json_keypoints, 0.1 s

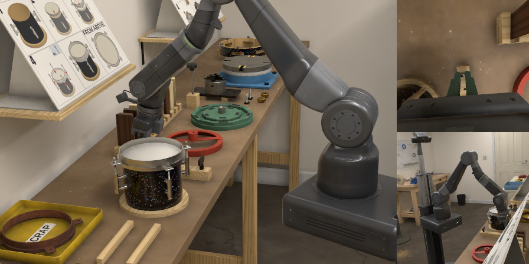R 637 120 903, 21 8 -97, 38 -93 0, 10. Base. Camera -594 1350 1618, 60 -72 -36, -78 -63 -3
{"arm": {"points": [612.0, 110.4, 1020.4, 631.0, 134.4, 903.4, 642.4, 106.3, 903.4]}, "base": [0.0, 0.0, 0.000]}

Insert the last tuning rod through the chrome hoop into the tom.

{"arm": {"points": [611.8, 110.7, 1019.3, 632.7, 130.0, 902.3, 640.4, 111.2, 902.3]}}
